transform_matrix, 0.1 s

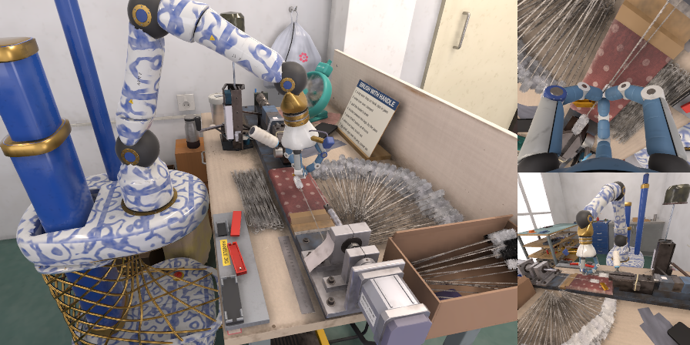R 487 -138 857, 20 0 -98, -98 0 -20, 6, tips 0 -11 132, 10 6 133, -10 6 133. Camera 239 -818 1294, 15 84 -52, 98 -19 -1
matrix: 0.001 -0.979 0.204 0.487 -1.000 0.000 0.003 -0.138 -0.003 -0.204 -0.979 0.857; gripper: 0.006; thumb: 0.000 -0.011 0.132; index: 0.010 0.006 0.133; middle: -0.010 0.006 0.133

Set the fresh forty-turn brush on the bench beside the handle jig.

matrix: 0.001 -0.979 0.204 0.487 -1.000 0.000 0.003 -0.137 -0.003 -0.204 -0.979 0.857; gripper: 0.000; thumb: 0.000 -0.007 0.132; index: 0.006 0.004 0.133; middle: -0.006 0.003 0.133
